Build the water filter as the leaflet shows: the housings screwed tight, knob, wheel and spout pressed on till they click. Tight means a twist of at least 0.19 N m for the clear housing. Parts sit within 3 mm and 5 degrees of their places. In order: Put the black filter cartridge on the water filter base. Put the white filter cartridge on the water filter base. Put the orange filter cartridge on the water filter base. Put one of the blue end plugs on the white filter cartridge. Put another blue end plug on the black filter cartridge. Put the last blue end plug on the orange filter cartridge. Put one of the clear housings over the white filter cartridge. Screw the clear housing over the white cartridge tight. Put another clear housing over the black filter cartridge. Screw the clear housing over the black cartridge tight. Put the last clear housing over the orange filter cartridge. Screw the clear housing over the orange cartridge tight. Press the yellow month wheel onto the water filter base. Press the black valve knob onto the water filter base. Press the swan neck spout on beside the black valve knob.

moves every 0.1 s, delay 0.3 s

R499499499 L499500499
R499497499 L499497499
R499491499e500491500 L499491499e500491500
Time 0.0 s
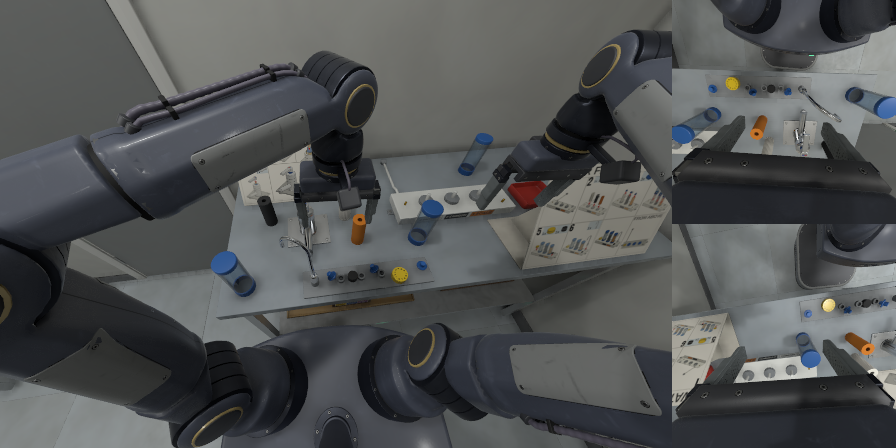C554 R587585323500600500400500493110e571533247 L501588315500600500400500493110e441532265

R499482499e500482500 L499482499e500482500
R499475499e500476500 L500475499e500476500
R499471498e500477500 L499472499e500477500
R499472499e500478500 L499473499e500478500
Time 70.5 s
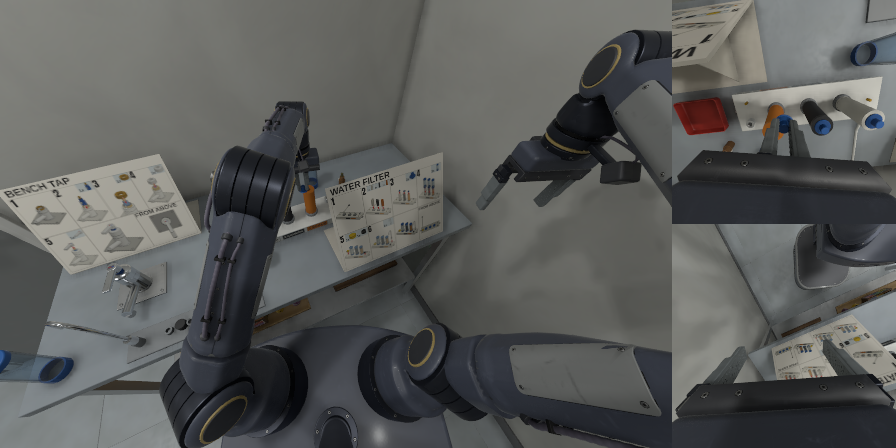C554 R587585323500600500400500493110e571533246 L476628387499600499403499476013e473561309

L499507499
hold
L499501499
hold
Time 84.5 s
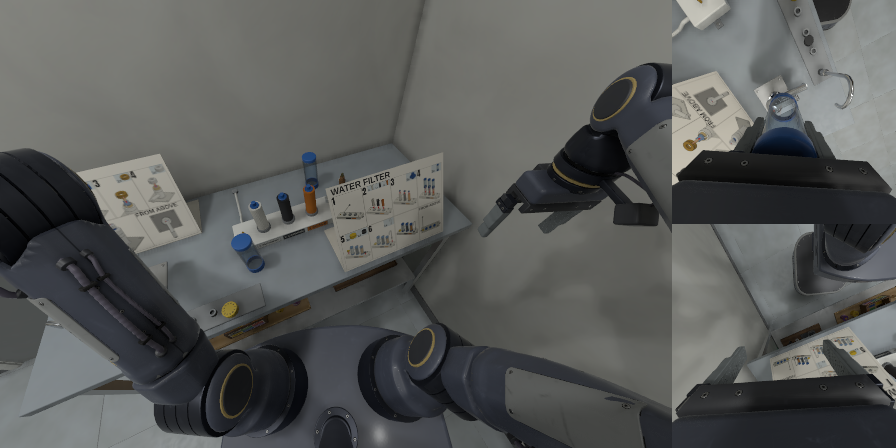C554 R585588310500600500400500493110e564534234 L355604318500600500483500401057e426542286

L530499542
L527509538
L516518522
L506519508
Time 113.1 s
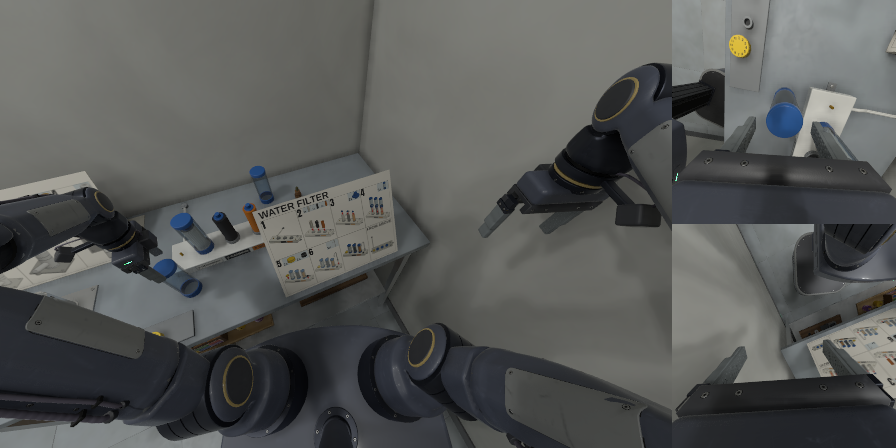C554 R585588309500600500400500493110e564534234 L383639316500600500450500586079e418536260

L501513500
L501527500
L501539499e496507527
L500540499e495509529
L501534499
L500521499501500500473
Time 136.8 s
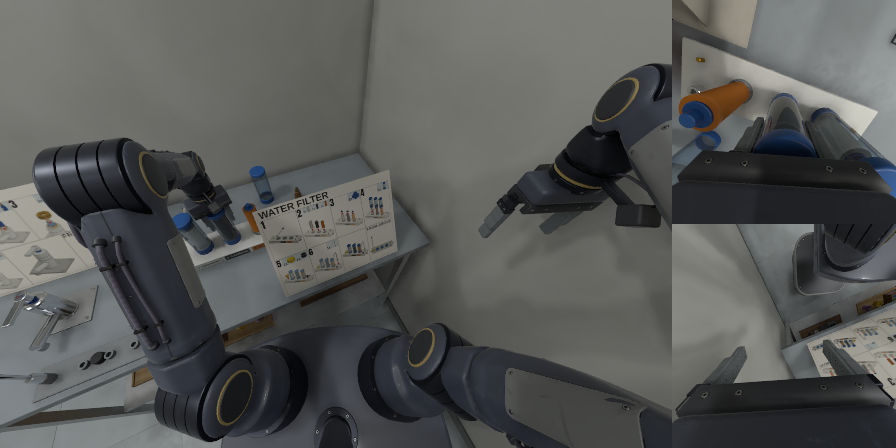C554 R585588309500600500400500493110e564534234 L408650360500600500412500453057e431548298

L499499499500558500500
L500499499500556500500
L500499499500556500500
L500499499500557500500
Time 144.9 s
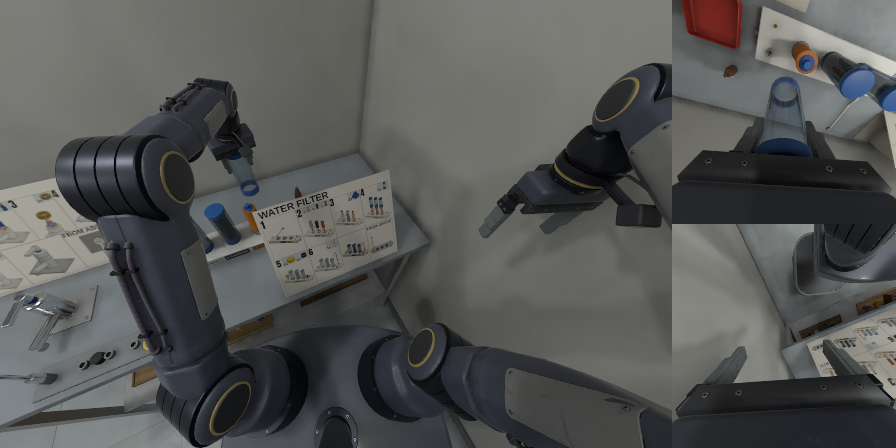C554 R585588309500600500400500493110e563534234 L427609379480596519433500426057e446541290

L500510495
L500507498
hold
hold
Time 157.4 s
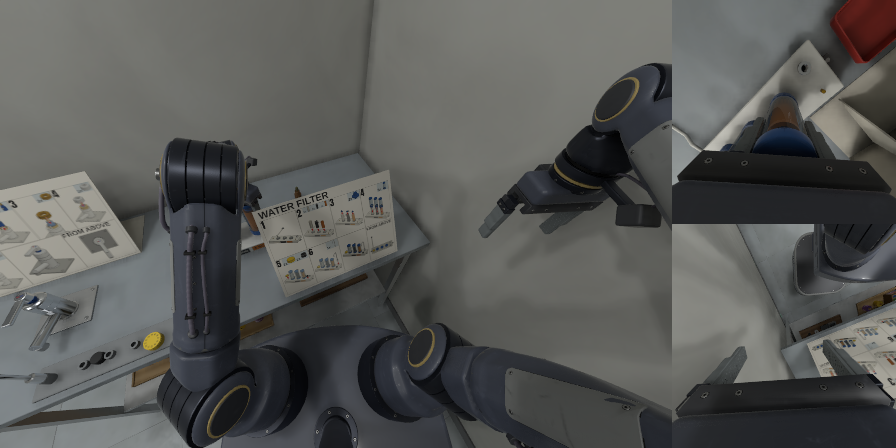C554 R585588309500600500400500493110e563534234 L429649369500600500590500457057e458553306

L499499499500559500500
L499499499500558500500
L499499499500559500500
L499499499500557500500
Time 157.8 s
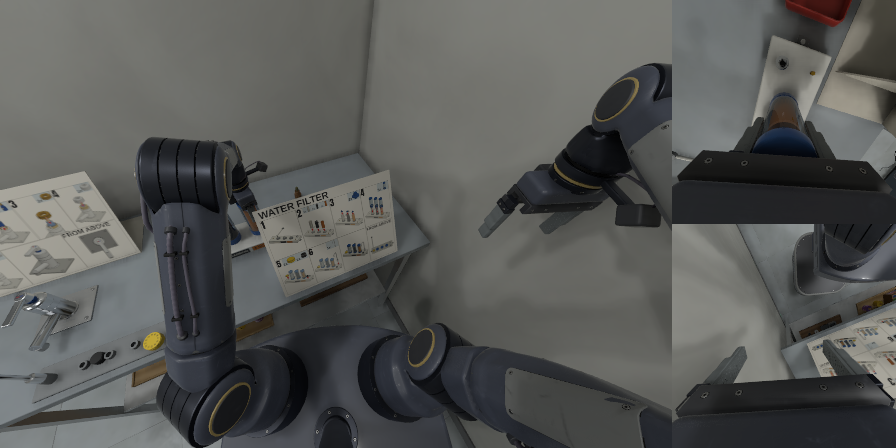C554 R585588309500600500400500493110e563534234 L429649369500600500542500409057e451551305

L500500499500557500500
L500500499500557500500
L500500499499557500500
L499500499499558500500
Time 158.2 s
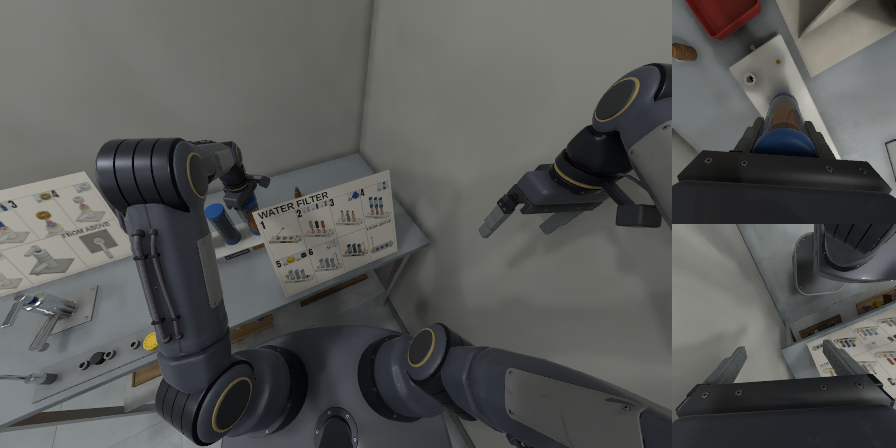C554 R585588309500600500400500493110e563534234 L429649369499600500462500407057e442549303

L499499499499557500500
L499499498499558500500
L499499498499556500500
L499499498499557500500
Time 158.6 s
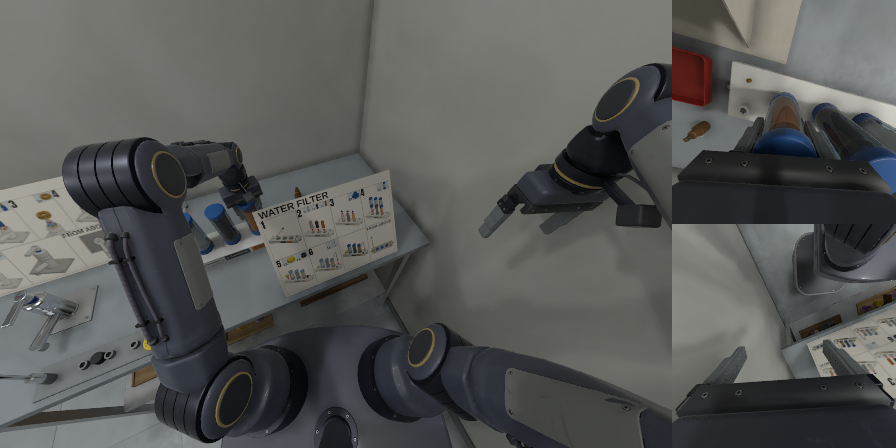C554 R585588309500600500400500493110e563534234 L429649369500600501407500464057e435550302

L499499498499557500500
L499499498499557501500
L498499499499557501500
L498499499500558500500
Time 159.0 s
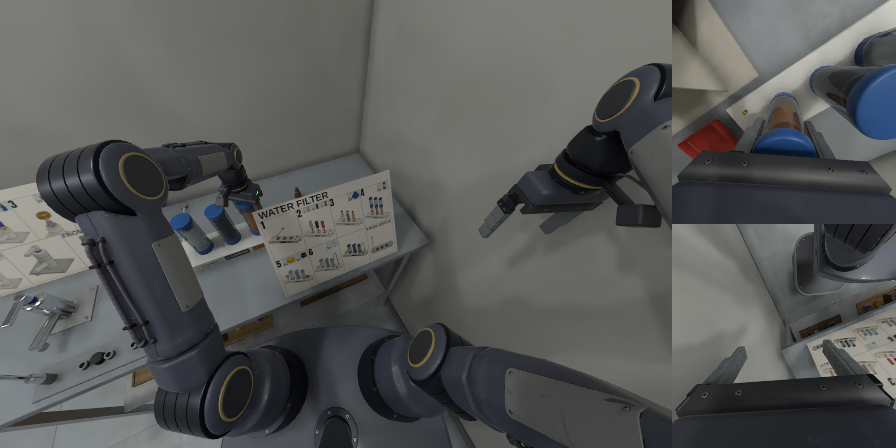C554 R585588309500600500400500493110e563534234 L429649369500600500413500550057e428551301

L499499499500558500500
L499499499500557500500
L498499499500558500500
L498499499500556500500
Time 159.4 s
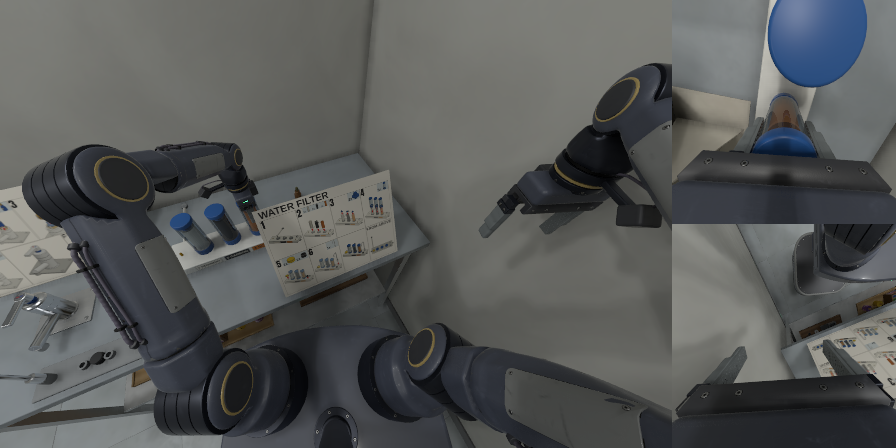C554 R585588309500600500400500493110e563534234 L429649369500600500467500594057e422553300

L498499499500557500500
L499499499499557500500
L499499499499557500513
L499499499499557500500
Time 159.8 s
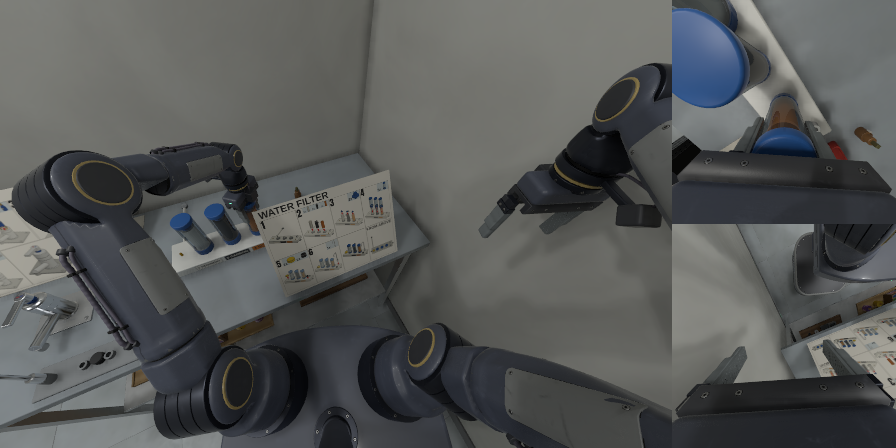C554 R585588309500600500400500493110e563534234 L429649369500600500554500584057e417555300

L499499499499553500500
L499499499499535500500
L499499499499515500500
hold
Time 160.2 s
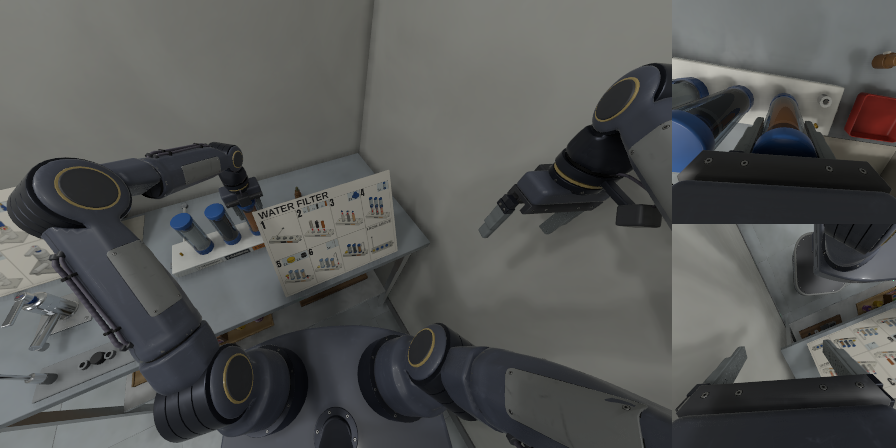C554 R585588309500600500400500493110e563534234 L429649369500600501595500531058e412558300

L500500499
hold
hold
L500500499500477500500e509495501
L500499499500455500500
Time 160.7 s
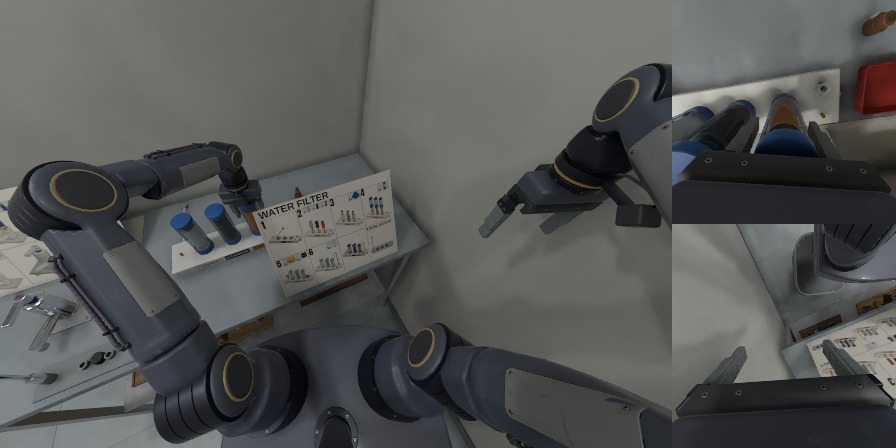C554 R585588309500600500400500493110e564534234 L429649369500600500598500518070e411558300

L501498499501444500500
L500499499501442501500
L500499499500441500500
L501499499500442500500
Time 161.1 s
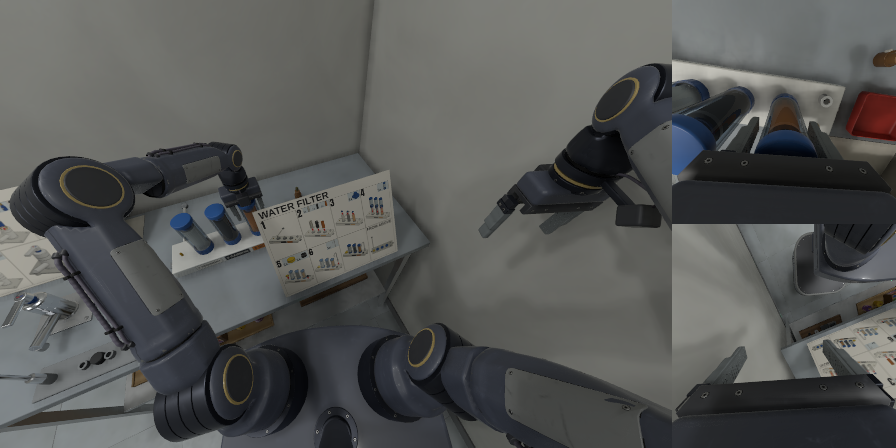C554 R585588309500600500400500493110e563534234 L429649369500600500578500562070e415556300

L500499499500442500500
L500500499500442500500
L500499499500443500500
L500499499500443500500
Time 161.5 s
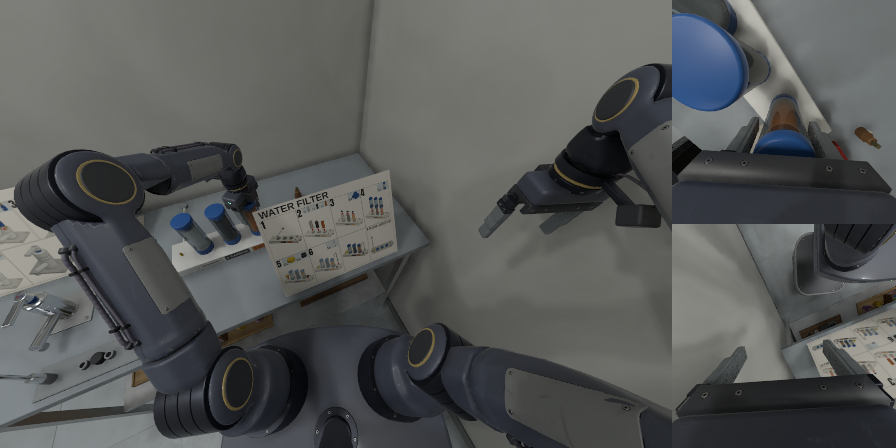C554 R585588309500600500400500493110e563534234 L429649369500600500507500600070e421553300

L500499499500442500500
L500500499500441500500
L501499499500443500500
L500499499500442501500
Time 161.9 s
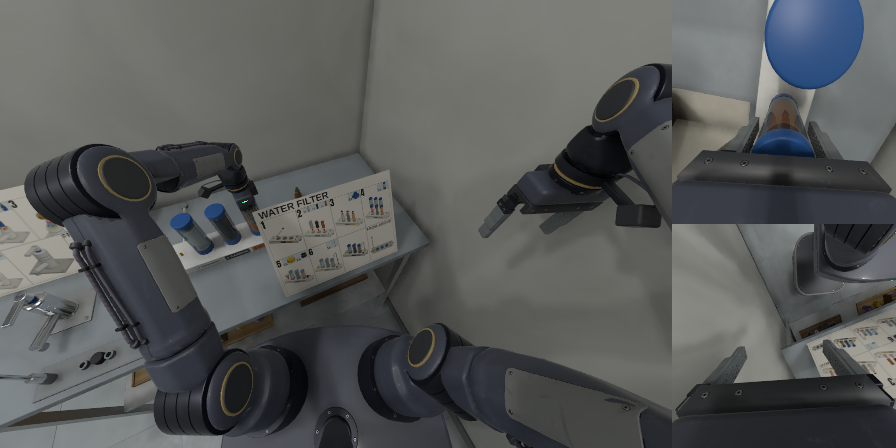C554 R585588309500600500400500493110e563534234 L429649369500600500425500566070e426552301

L500499499500443501500
L500500499501443500500
L500500499501442500500
L500499498500442500500
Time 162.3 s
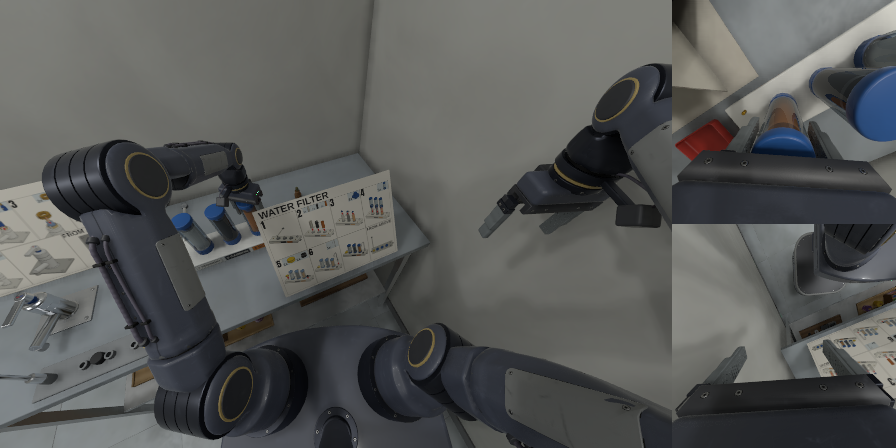C554 R585588309500600500400500493110e563534234 L429649369500600500400500502070e432550302

L500499499500441500500
L500499499500442500500
L500500499500443500500
L500499499500442500500
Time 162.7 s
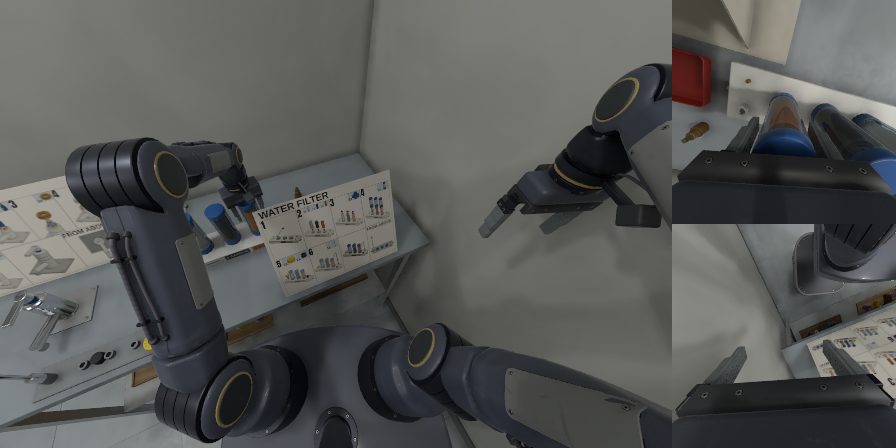C554 R585588309500600500400500493110e563534234 L429649369500600500438500422070e439550303

L500499499501441500500
L500499499501442500500
L500500499500443500500
L499500499500443500500e523506506
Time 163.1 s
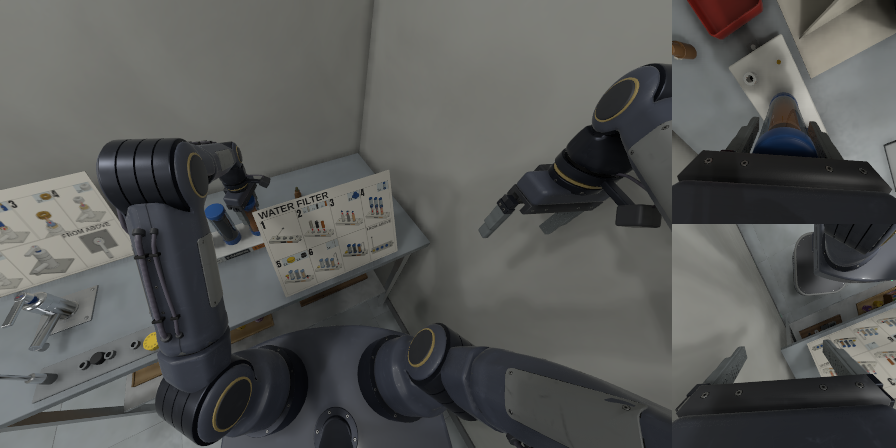C554 R585588309500600500400500493110e563534234 L429649369500600500505500400070e446550304

L499500499500442500500
L500499499500443500482
L500499499500442500500
L500499499500446501500
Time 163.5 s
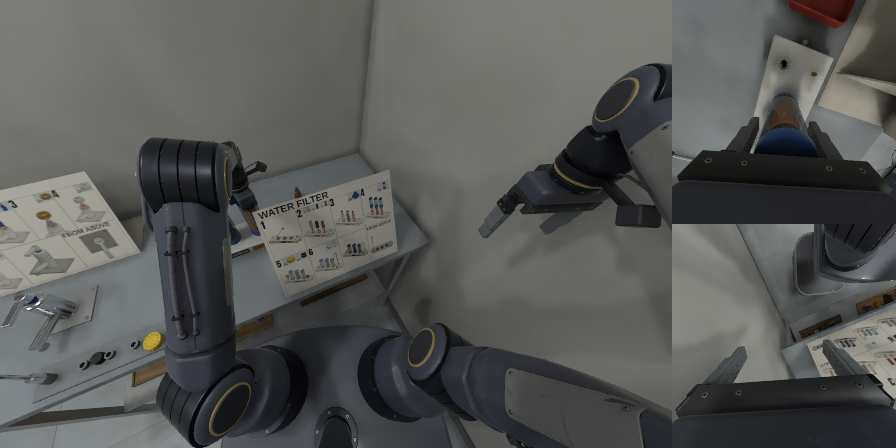C554 R585588309500600500400500493110e563534234 L429650369500600500575500434070e455552306

L500499499500465501500
L500499499500485500500
hold
hold
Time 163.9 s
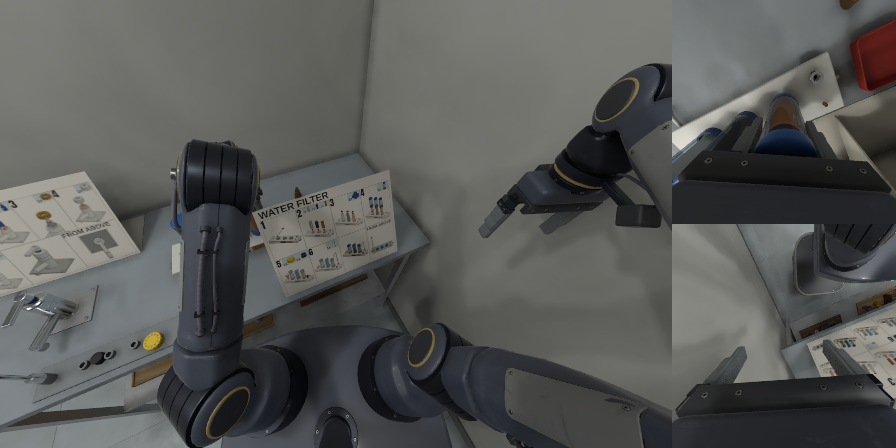C554 R585588309500600500400500493110e563534234 L429649369500600500600500499057e462555308

L499500499500523500500
L499500499500545500506
L499500499500557500500
L499500499500557500500
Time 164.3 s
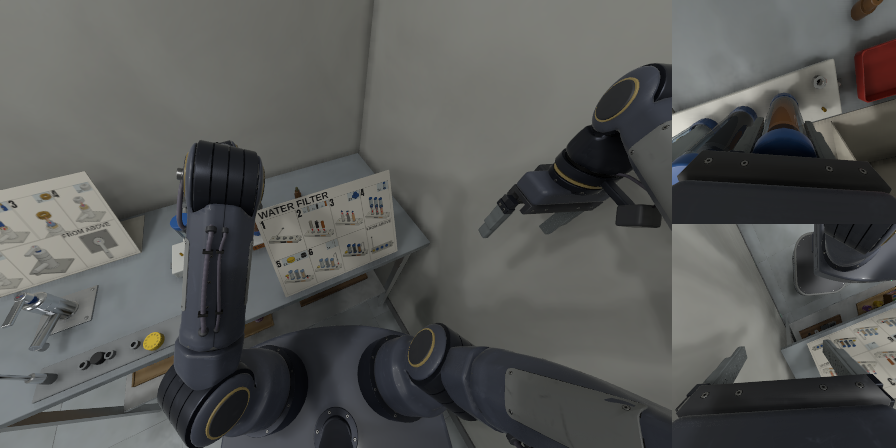C554 R585588309500600500400500493110e563534234 L429649369500600500600500491057e461554307

L499500499500558500500
L499500499500557500500
L499500499500557500500
L499500499500557500500
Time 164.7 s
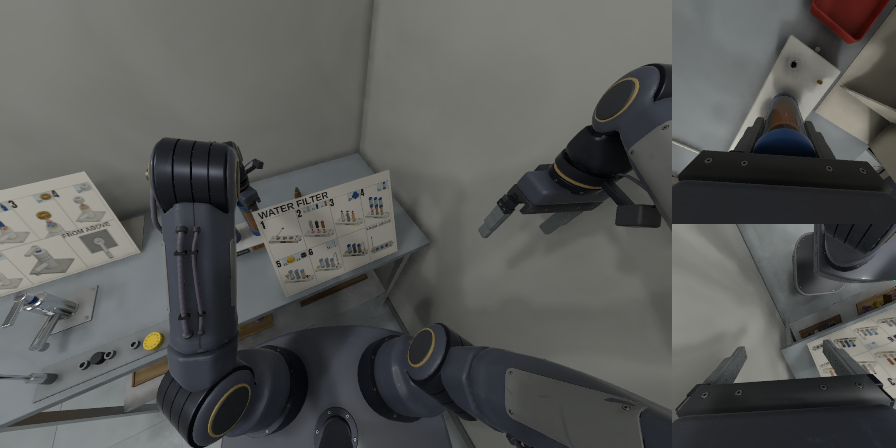C554 R585588309500600500400500493110e563534234 L429649369500600500562500422057e453551305

L499500499499557499500
L499500499499558499500
L499500499499557500500
L499500499499558500500
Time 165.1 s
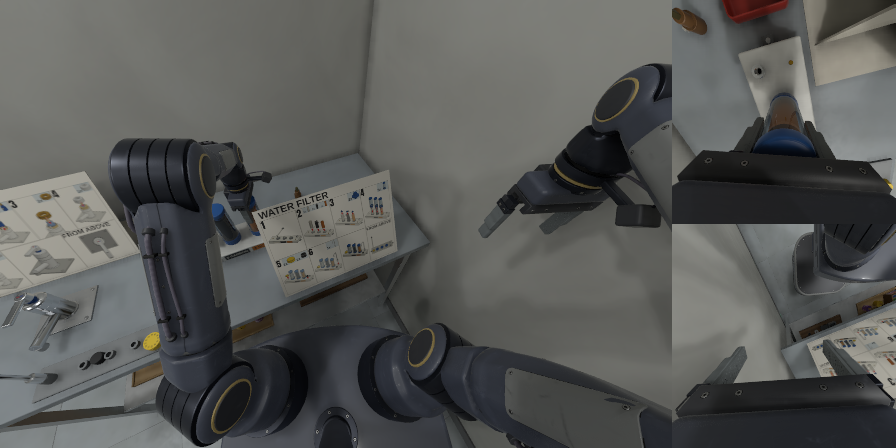C554 R585588309500600500400500493110e563534234 L429650369499600500486500401057e445550304

L499500499499558500500
L499500499499557500500
L499500499499557500500
L499500499499557500500
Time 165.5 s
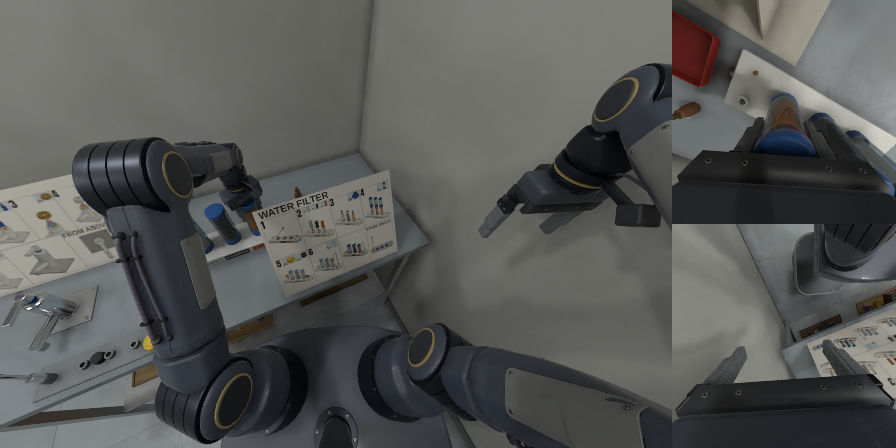C554 R585588309500600500400500493110e563534234 L429650369500600501419500441057e437550302

L499500499499557500500
L499500499499558501500
L499500499499557501500
L499500499499556501500
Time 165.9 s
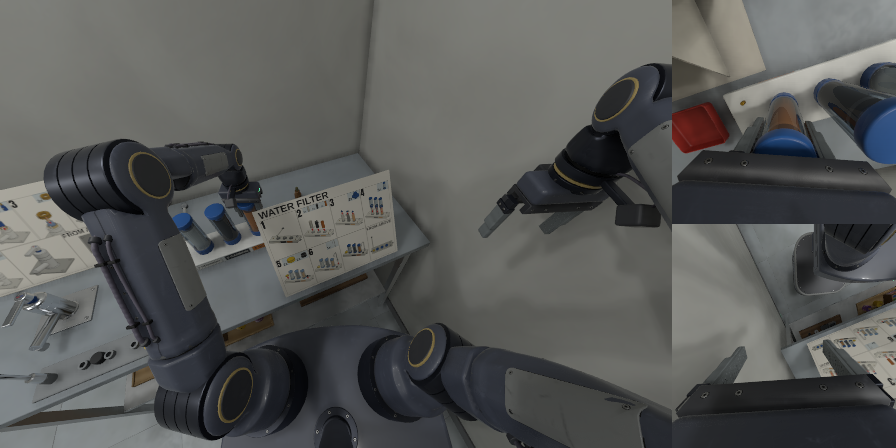C554 R585588309500600500400500493110e563534234 L429650369500600501402500518057e430551301

L499500499500557501500
L499500500500557500500
L499500500500558500500
L499500499500557500500
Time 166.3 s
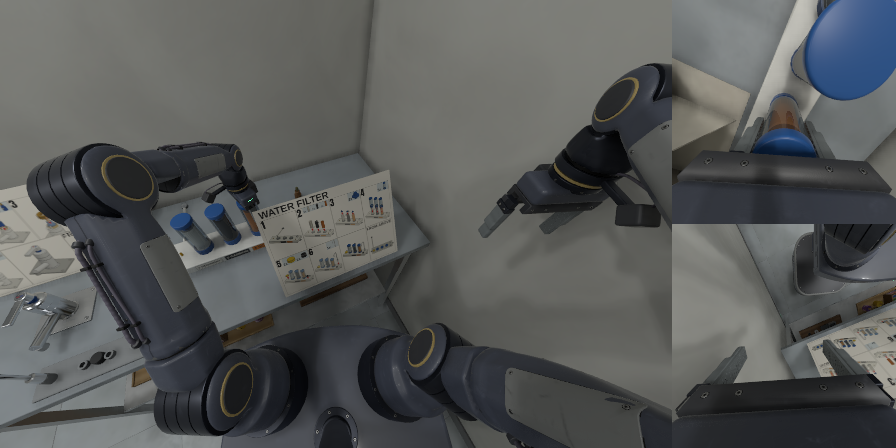C554 R585588309500600500400500493110e563534234 L429650369500600500444500583057e424552301

L499500499500557500500
L499500499500556500500
L499500499500558500500e491505500
L499500499499554500500
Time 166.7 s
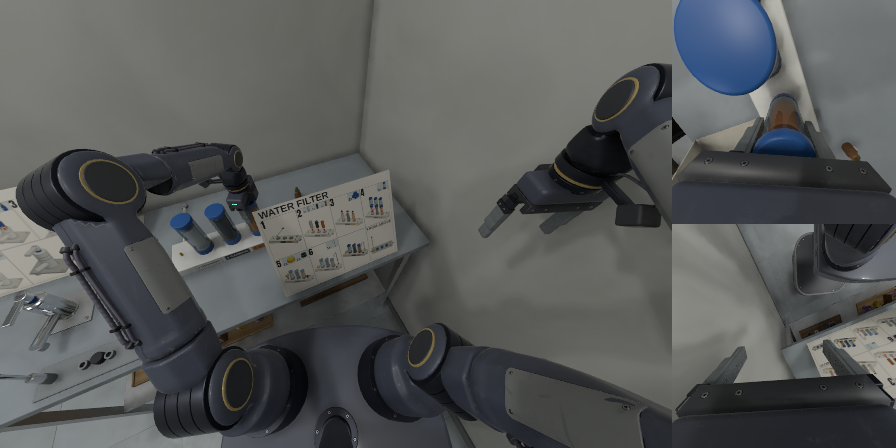C554 R585588309500600500400500493110e563534234 L429650369500600500532500595057e418554300

L499500499499536500500
L500500498500517500506
hold
hold
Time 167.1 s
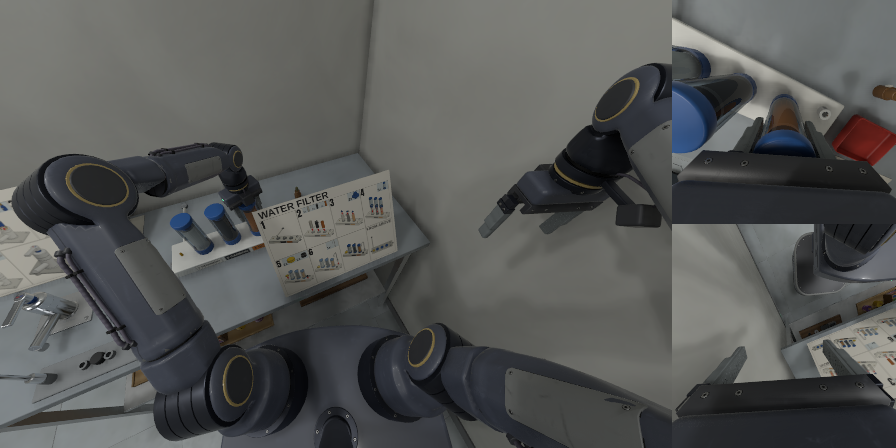C554 R585588309500600500400500493110e563534234 L429650369500600500578501562058e415556300

L501500498500502500506
hold
hold
hold
hold
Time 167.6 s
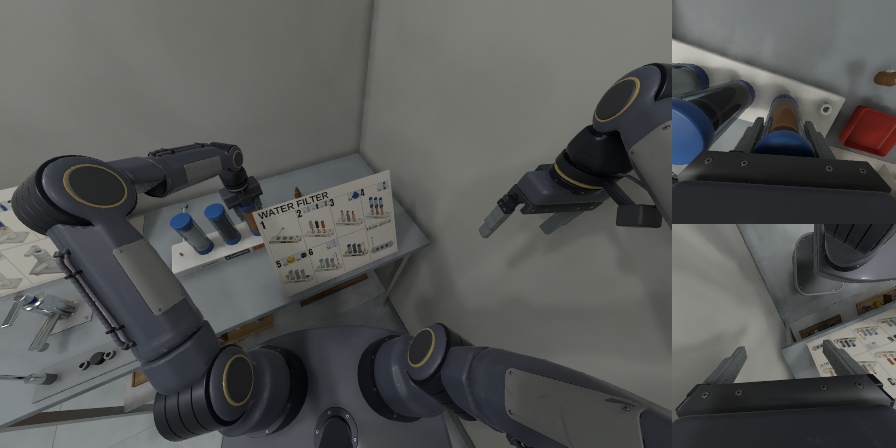C554 R585588309500600500400500493110e563534234 L429650369499600500580501560057e415556300

L500500498500524499500
L500500498500543499500
L500500498500538500506
hold
L500500497500506500500
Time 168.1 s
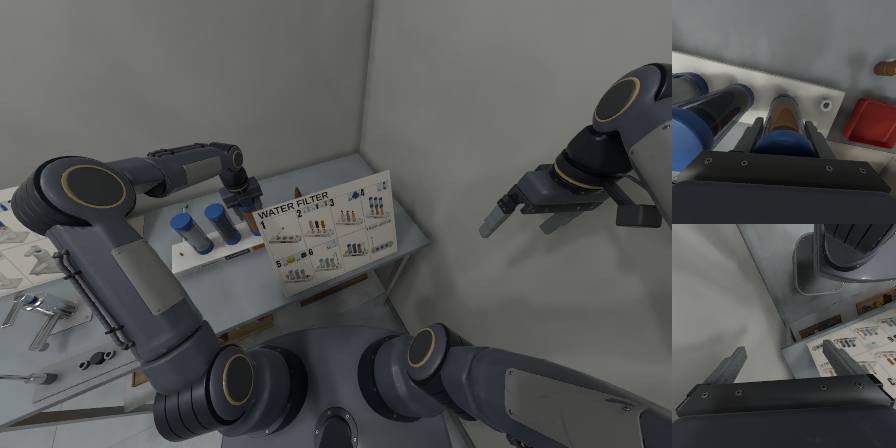C554 R585588309500600500400500493110e563534233 L429650369500600500593500536058e413557300

hold
hold
L499500498
hold
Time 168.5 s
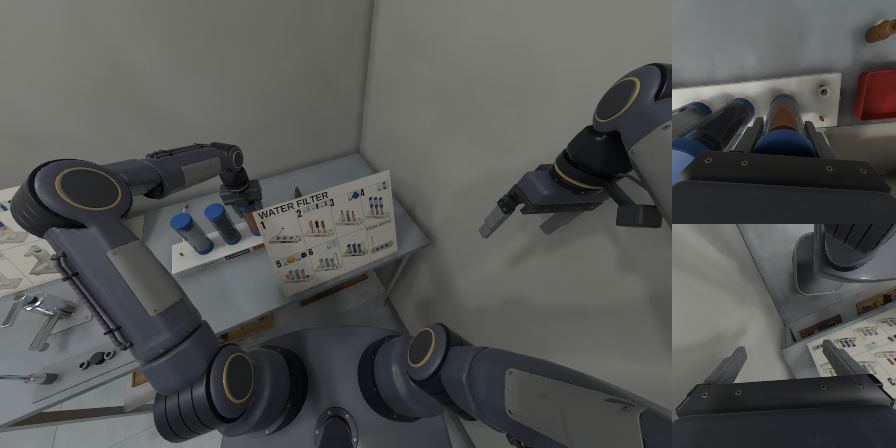C554 R585588309500600500400500493110e563534234 L429650369500600500597500523057e412558300

hold
L499500498500502500517
hold
hold
L499500498500501500500
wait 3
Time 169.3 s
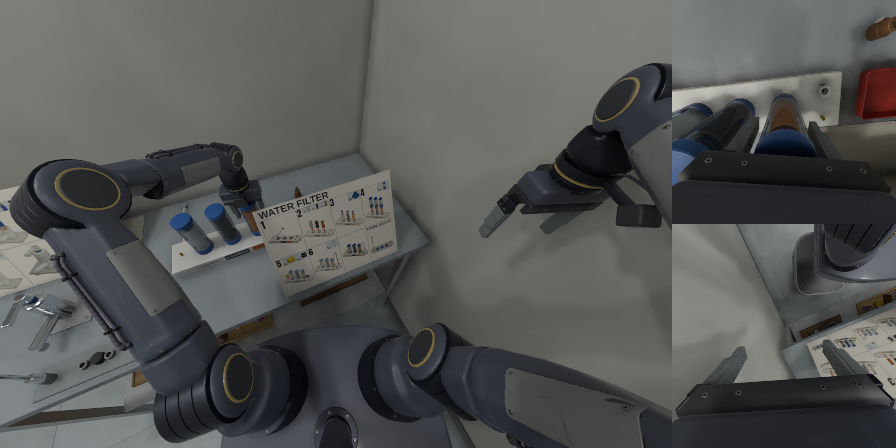C554 R585588309500600500400500493110e563534234 L429650369500600500598500522074e412558300

hold
L501485499
L500469499
L500452499
L499447497500499500500
L496445491500496499500
L490451482500491499497
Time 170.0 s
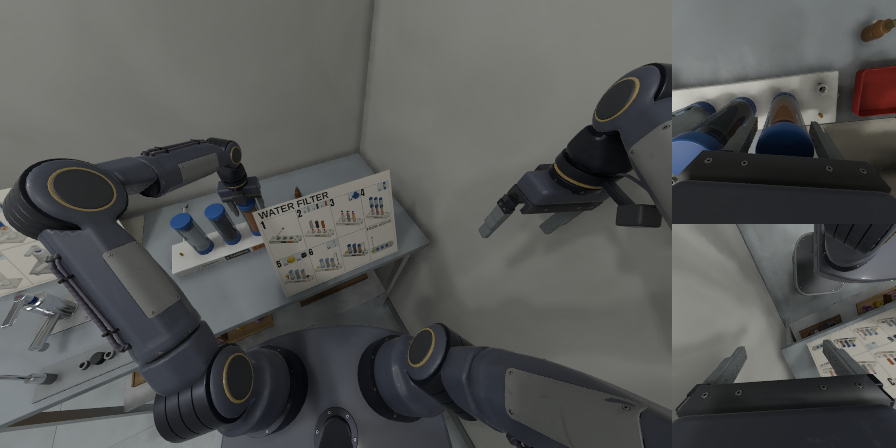C554 R585588309500600500400500493110e563534234 L429642369500600500598500522074e413555297

L481467469500484499500
L475486458500479498500
L472503453500476497500
L472513453500475497500
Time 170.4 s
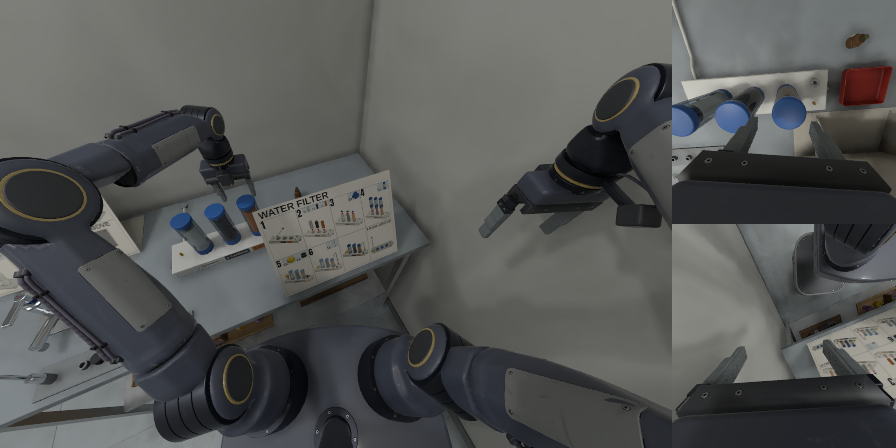C554 R585588309500600500400500493110e563534234 L426621364501600501595499530074e413547286

L473519454500476498500
L472521454500476497500
L473520454499476497500
L472520453499476497496
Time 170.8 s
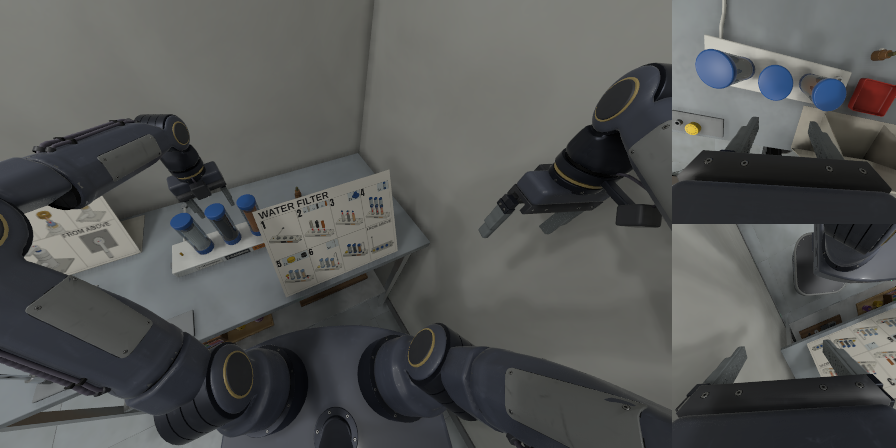C554 R585588309500600500400500493110e564534234 L415623346504600502580496560071e412541269

L473520455499477497500
L473521454499476497500
L473521453498475497500
L473520454498476497500
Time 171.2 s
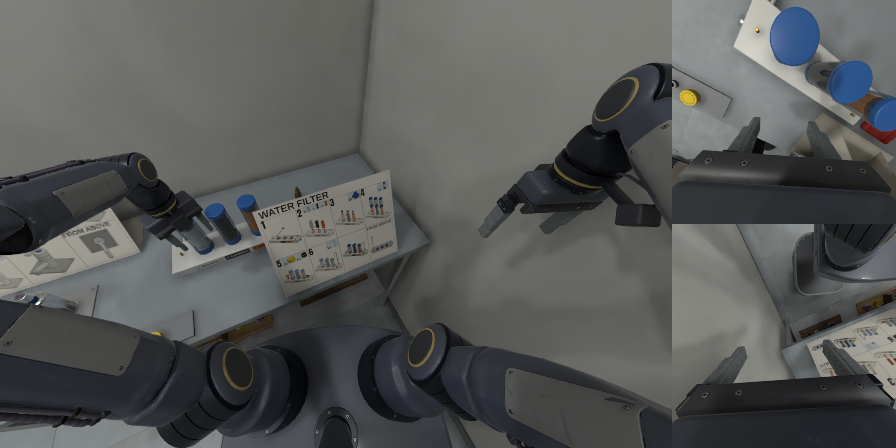C554 R585588309500600500400500493110e564534234 L402633326508600503552493585067e415537257

L473520455498477497500
L473520455498477497497
L473520454498476497500
L472521454497476497500
